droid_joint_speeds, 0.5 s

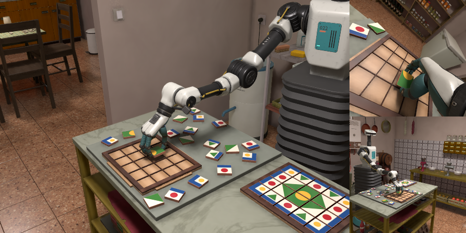R joints 51 10 42 4 -56 4, 684 -354 58, 0 1 -100, 98 -20 -1, 46, tips 15 16 124, 24 76 125, 6 77 125, -10 42 56, -22 41 51. Torso joints 384. Base. Camera 1450 463 751, -65 -61 -45, -67 74 -3

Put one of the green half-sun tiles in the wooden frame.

[0.04, -0.01, -0.08, -0.02, 0.05, 0.02, 0.67, 0.000, 0.000, 0.000, 0.000, 0.000, 0.000, 0.000, 0.000, 0.000, 0.000, 0.000, 0.000, 0.000, 0.000, 0.000, 0.000, 0.000, 0.000, 0.000]
